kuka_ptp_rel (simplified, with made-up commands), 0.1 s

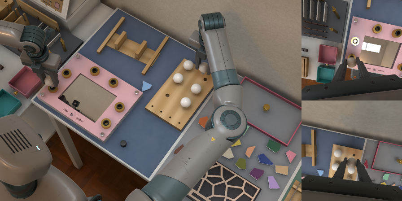R joints 87 17 -80 58 83 -95 41, 773 -144 884, 1 1 -100, -2 -100 -1, 37. L joints 112 62 -119 131 91 -77 82, 449 320 865, 0 1 -100, 27 -96 -1, 37. Torso joints 620. Base. Camera -43 -431 2226, 40 25 -88, 51 -86 -2

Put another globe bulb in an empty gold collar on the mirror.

R: PTP_REL {A1 -0.11, A2 -0.37, A3 0.15, A4 3.17, A5 0.20, A6 -0.28, A7 2.15}
R: GRIP(33.0)
L: PTP_REL {A1 0.01, A2 -0.01, A3 0.01, A4 0.05, A5 0.00, A6 -0.01, A7 0.06}
L: GRIP(33.2)
